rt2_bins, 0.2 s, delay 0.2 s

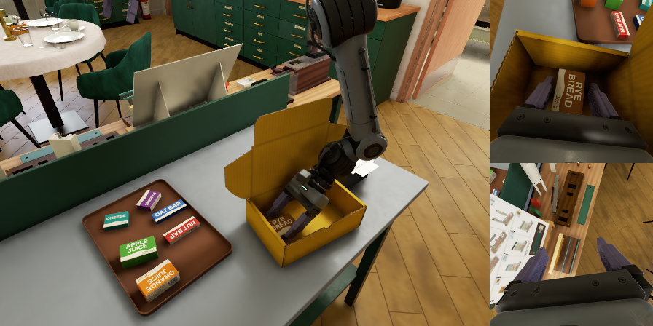R 572 -23 369, 20 46 -87, 95 -30 6, 94. L -36 535 34, 57 42 -71, 60 -80 0, 68. Base. Camera -7 1041 628, 10 -77 -63, -99 -13 0

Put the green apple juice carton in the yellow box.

0 128 128 128 128 128 128 0 136 137 156 127 128 128 70 128 128 128
